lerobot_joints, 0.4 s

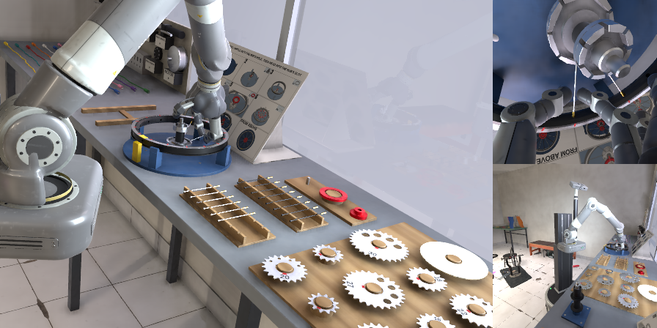R joints -18 33 42 106 -30 31 -59, 414 525 58, 9 42 -90, -51 80 32, 6, tips 0 -16 176, 30 106 170, 0 13 179, -30 106 170. Torso joints 680. Base. Camera 232 -864 552, 21 90 -38, 98 -16 15
{"j1.pos": -17.8, "j2.pos": 33.0, "j3.pos": 42.0, "j4.pos": 106.0, "j5.pos": -30.1, "j6.pos": 30.6, "j7.pos": -59.0, "grip.pos": 4, "thumb_x.pos": 0.0, "thumb_y.pos": -16.2, "thumb_z.pos": 176.0, "index_x.pos": 30.3, "index_y.pos": 106.3, "index_z.pos": 170.1, "middle_x.pos": 0.0, "middle_y.pos": 12.8, "middle_z.pos": 178.7, "ring_x.pos": -30.3, "ring_y.pos": 106.2, "ring_z.pos": 170.1, "t1.pos": 680.0, "forward.pos": 0.0, "left.pos": 0.0, "turn_left.pos": 0.0}

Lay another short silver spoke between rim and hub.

{"j1.pos": -16.6, "j2.pos": 31.6, "j3.pos": 43.7, "j4.pos": 105.2, "j5.pos": -29.4, "j6.pos": 33.3, "j7.pos": -60.7, "grip.pos": 5, "thumb_x.pos": 0.0, "thumb_y.pos": -16.6, "thumb_z.pos": 176.0, "index_x.pos": 30.3, "index_y.pos": 123.8, "index_z.pos": 157.8, "middle_x.pos": 0.0, "middle_y.pos": 14.3, "middle_z.pos": 177.7, "ring_x.pos": -30.3, "ring_y.pos": 123.7, "ring_z.pos": 157.8, "t1.pos": 680.1, "forward.pos": 0.0, "left.pos": 0.0, "turn_left.pos": 0.0}
